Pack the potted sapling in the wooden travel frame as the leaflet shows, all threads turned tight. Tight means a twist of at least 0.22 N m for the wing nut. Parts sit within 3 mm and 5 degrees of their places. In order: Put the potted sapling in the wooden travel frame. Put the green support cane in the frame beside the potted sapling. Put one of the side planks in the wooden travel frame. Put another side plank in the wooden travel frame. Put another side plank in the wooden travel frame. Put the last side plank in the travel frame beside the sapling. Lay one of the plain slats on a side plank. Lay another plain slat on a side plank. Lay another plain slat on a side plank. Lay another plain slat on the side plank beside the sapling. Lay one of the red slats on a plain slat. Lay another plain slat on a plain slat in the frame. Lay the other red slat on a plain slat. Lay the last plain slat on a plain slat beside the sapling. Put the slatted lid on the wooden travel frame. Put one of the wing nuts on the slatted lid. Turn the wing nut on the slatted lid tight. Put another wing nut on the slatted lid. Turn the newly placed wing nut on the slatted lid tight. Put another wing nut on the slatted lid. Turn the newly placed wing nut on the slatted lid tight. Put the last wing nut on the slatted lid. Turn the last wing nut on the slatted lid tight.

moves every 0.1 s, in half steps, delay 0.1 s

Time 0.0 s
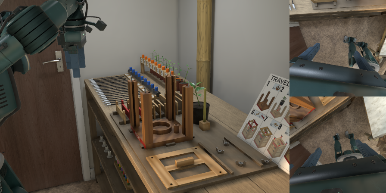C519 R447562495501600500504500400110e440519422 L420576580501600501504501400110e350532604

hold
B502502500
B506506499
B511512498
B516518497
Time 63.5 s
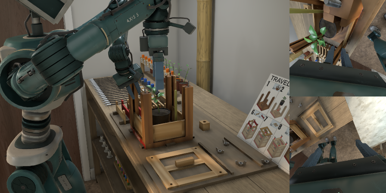C519 R507562457500600500503500400110e454535412 L488601564525590535412536470022e469519614

L521426548498500508500
L527454563498500508500
L532480570497498510500
L532502574497498510500e472524557
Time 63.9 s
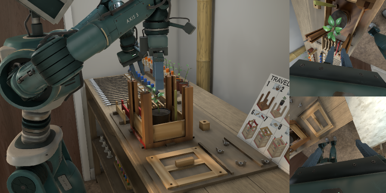C519 R507562457500600500503500400110e454535412 L493587575519592533410530469022e461520628

L532520576496500512500e476530553
L532532576496500512500e480538548
L532542574496500512500e486540542
L530548571496500512500e489540535
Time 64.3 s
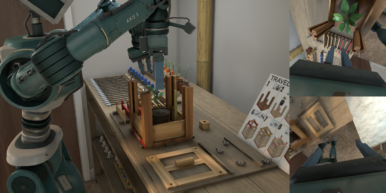C519 R507562457500600500503500400110e454535412 L500592592511595530408521468022e457528639

L527550567496500513500e492538530
L526550564496500512500e494534521
L526548560497500510500
L524548559497500510500
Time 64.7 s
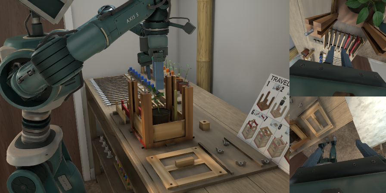C519 R507562457500600500502500400110e454535412 L507603606501596527406511468022e455536644

L523548556496500509500e500544518
L524548554496500507500e501544516
L523546554499500506500
L525548557499500506500
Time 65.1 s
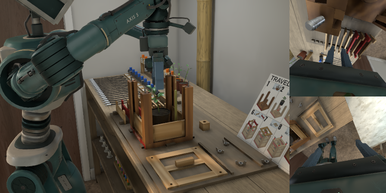C519 R507562457500600500503500400110e454535412 L512613618495597525406503467022e456544647

L527554563497500505500
L529560563
L528562561e511540501
L521552544e509536500
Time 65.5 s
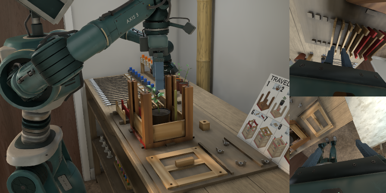C519 R507562457500600500503500400110e454535412 L518626632491597523406499467022e458551647

L512538526
L506518510
hold
hold
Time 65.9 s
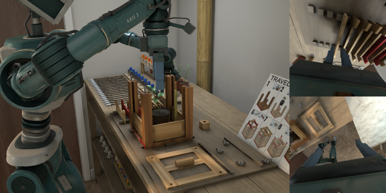C519 R507562457500600500503500400110e454535412 L521632637492597524406500467022e459554647

hold
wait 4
L499510502
L498522504
L498532504502502501500
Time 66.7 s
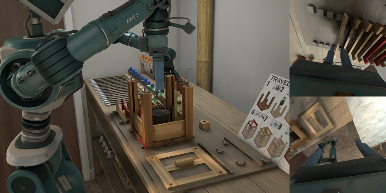C519 R507562457500600500503500400110e454535412 L520635637492597524406500467022e459555647

L499534502
L500530500500500500500
L500524500500500500478
L500514500500500500500
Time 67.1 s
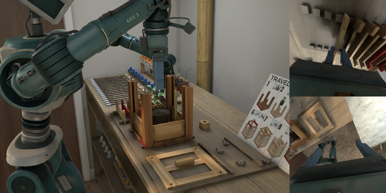C519 R507562457500600500503500400110e454535412 L520641637492597524405500468022e460558646

hold
hold
hold
hold
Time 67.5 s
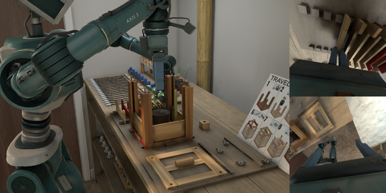C519 R507562457500600500503500400110e454535412 L520642637492597524405500468007e460559646

L500496500
L500480500
L500462500500498500500
L500442500500490500500
L499424497500482500500e492468503
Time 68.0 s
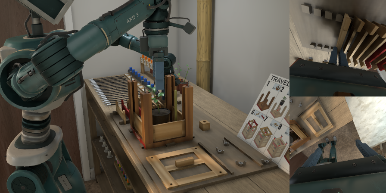C519 R507562457500600500503500400110e454535412 L520636637491597524406500466007e459556647

L497408492500470500500e494460499
L495398488500462500500e495460497
L494404486502462501500e498466495
L491412482501462503500e499470493
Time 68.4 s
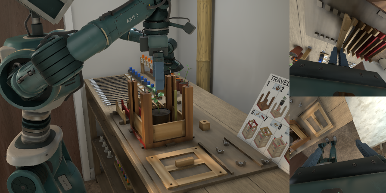C519 R507562457500600500503500400110e454535412 L519616635487597521416500446007e457548647

L489420477499460502500e500470491
L490422471500456500500
L486428464500454500500
L483434458500454500500
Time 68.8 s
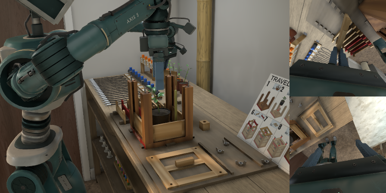C519 R507562457500600500503500400110e454535412 L517598630480597516437500422007e457542645

L479440452500454500500
L480444446500456500500
L477450442500456500500e498472490
L477454437500454500500
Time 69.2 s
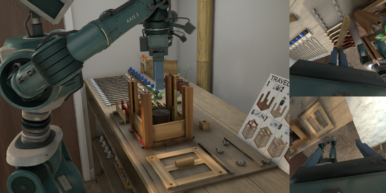C519 R507562457500600500503500400110e454535412 L512585619476597508466500406007e457536643

L476460437499456502500
L476462437499458502500
L477466435500460500500
L477470433500464500500e497474487
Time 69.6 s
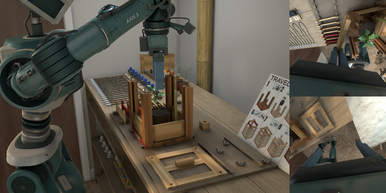C519 R507562457500600500503500400110e454535412 L507576605474596500498500400007e457532641

L478474436500468500500
L480484441500472500500
L487510454500476500500
L493534470500480500500
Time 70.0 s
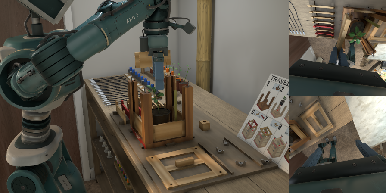C519 R507562457500600500503500400110e454535412 L502572592474597495521500402007e457528639

L496544485497484501500
L498538495497488501500
L500522500500494500500
hold
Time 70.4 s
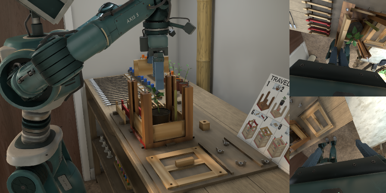C519 R507562457500600500503500400110e454535412 L501580589475596491532500405007e457531641

hold
hold
hold
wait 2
L498510499498498504500
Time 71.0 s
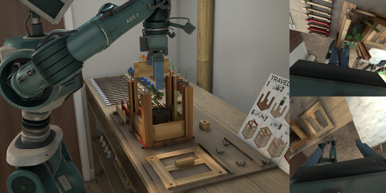C519 R507562457500600500503500400110e454535412 L501581589475596492532500405007e457531641

L496518498497496505500
L498522499
L500520500499500502500
L500514500
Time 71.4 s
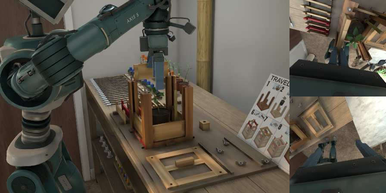C519 R507562457500600500503500400110e454535412 L501585589472596490533500406007e458533641

hold
hold
hold
L500518500500500500508e499502502
L499540502e501508503
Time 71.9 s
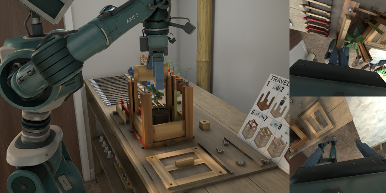C519 R507562457500600500503500400110e454535412 L501586589472596490533500406007e458534641

L499560502498500499500e503520508
L500570500495500497500e500528513
L500574500481500493500e487540527
L501574498468500488500e471552541
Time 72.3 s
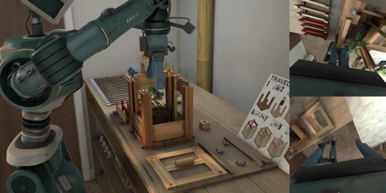C519 R507562457500600500503500400110e454535412 L501599589473595487533496406008e458540644

L501574498460500487508e464560545
L501574498460500487508e462558541
L498576499470500489508e473548527
L500576500481498493508
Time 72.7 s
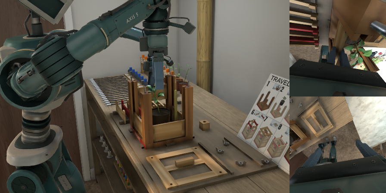C519 R507562457500600500503500400110e454535412 L501615588482591462531468410015e451551652

L499578502490498497508
L499574502
L497564501
L500552500
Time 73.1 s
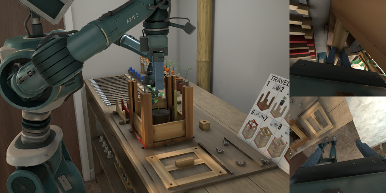C519 R507562457500600500503500400110e454535412 L501631588483589457531463413016e453557652

L500540500498500499500
L500530500
L500518500
L497514501500500500508
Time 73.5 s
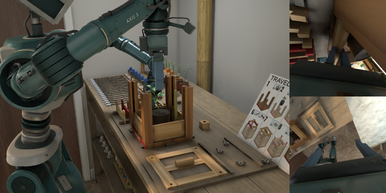C519 R506562457500600500503500400110e454535412 L501637588484588456531462413017e454560651

hold
hold
hold
hold
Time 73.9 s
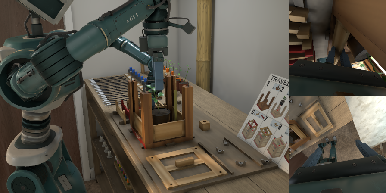C519 R507562457500600500503500400110e454535412 L501637588485588456531462413017e453560652

hold
L497506501499500502510
L499502502499500502509
hold
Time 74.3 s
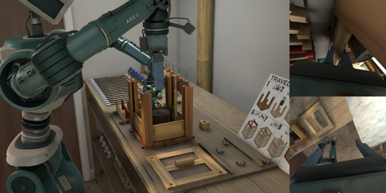C519 R507562457500600500503500400110e454535412 L501638588484588456531462413026e453560652

L500492500
L498478504e497486501
L498460508
L498434508
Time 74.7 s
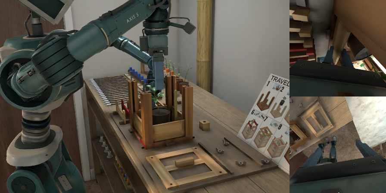C519 R507562457500600500503500400110e454535412 L501633589484588456531462413026e452558652

L496414507502500501496
L499416506
L502434505500502500500
L504460515502510501500e498484499
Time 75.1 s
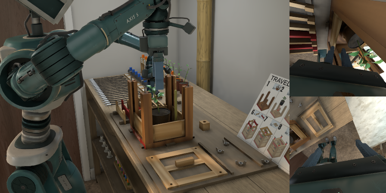C519 R507562457500600500503500400110e454535412 L501616590484589456530462413022e448553654

L505482531504518502500e507488495
L507496553508532502500e516494490
L510504570513548502500e523492485
L512508575515560501500
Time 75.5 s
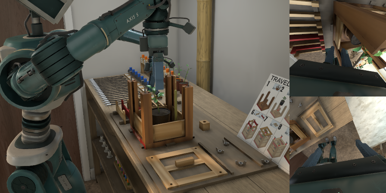C519 R507562457500600500502500400110e454535412 L502615601474591466509468406022e451551652

L514508576517564497500
L515512574516566495500
L515514570514566494500
L516520566515568492500e514494489
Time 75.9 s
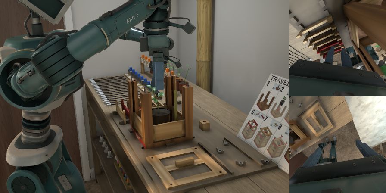C519 R507562457500600500503500400110e454535412 L506617617467594492462479410022e456551649

L519524565513568491500
L523534558512566488500
L523546552511564487500
L522556542509562487500
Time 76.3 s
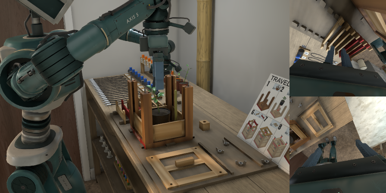C519 R507562457500600500503500400110e454535412 L510624630477596515422491438022e456552649

L518562531506556487500
L512556517504542491500
L505542507503528495500e499510502
L502522501502514496500
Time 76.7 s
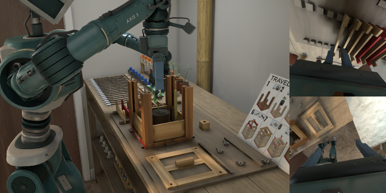C519 R507562457500600500503500400110e454535412 L513636634490597524406499466022e455556650

L500508500
hold
hold
hold
hold
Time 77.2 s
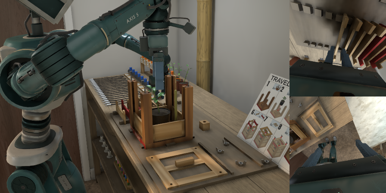C519 R507562457500600500503500400110e454535412 L513637634492597524405500468022e455556650

hold
L502510501
L503522499
L503530499
L500532500
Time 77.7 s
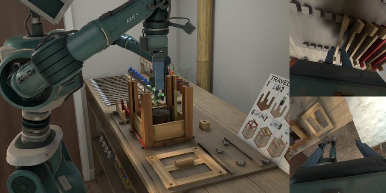C519 R507562457500600500503500400110e454535412 L514641634491597524405500467022e456557649

L500530500
L500524500498500499478
L500514500
hold
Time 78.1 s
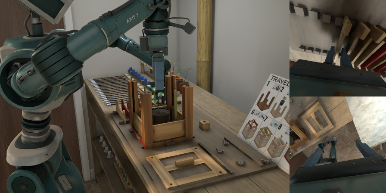C519 R507562457500600500503500400110e454535412 L514646634492597524405500467013e457560649

hold
hold
hold
L500496500
L500480500
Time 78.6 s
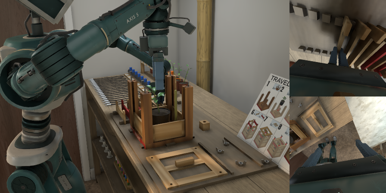C519 R507562457500600500503500400110e454535412 L514646634492597524405500467007e457560649

L503462499e497478501
L506440496
L515422492
L529410481
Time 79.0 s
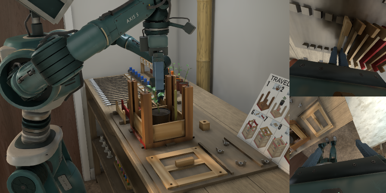C519 R507562457500600500503500400110e454535412 L515636634492597523405500467007e456554649

L546404471
L553404457
L555408447e544460452
L551412438e545456444
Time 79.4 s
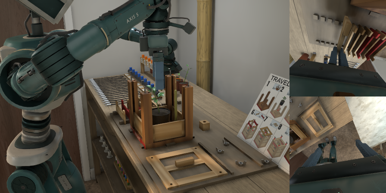C519 R507562457500600500503500400110e454535412 L524616626492597523405500468007e463547642

L543414432
L536418424
L528424416
L521428408
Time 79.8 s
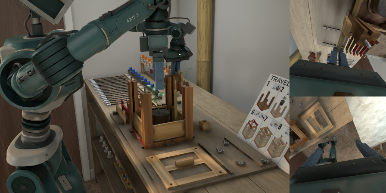C519 R507562457500600500503500400110e454535412 L533597610492597523405500468007e471539629

L514430404e529466432
L505436404e524466434
L499440408e520470436
L494454421e512478448
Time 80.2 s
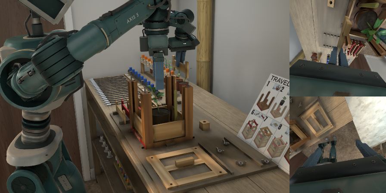C519 R507562457500600500503500400110e454535412 L534582590491597523405499468007e476533615

L490472439
L490502462
L490528479
L495542493
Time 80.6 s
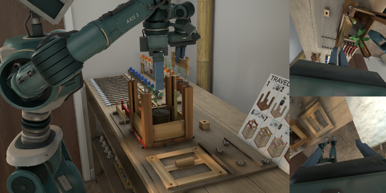C519 R507562457500600500503500400110e454535412 L532579578492597524405500468007e478532610

L498540499
L498522499
hold
L500500500
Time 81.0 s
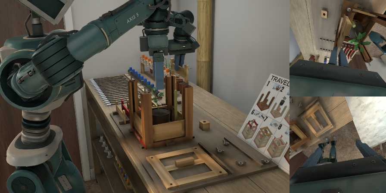C519 R507562457500600500503500400110e454535412 L532585577491597523405499468007e478534611

hold
hold
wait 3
L500508500
L500518500
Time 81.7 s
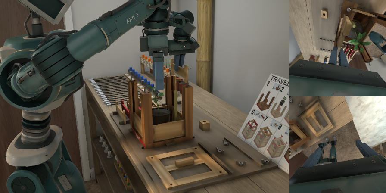C519 R507562457500600500503500400110e454535412 L532586577492597523405499468007e478534612

L500522500
L500520500
L500512500
hold
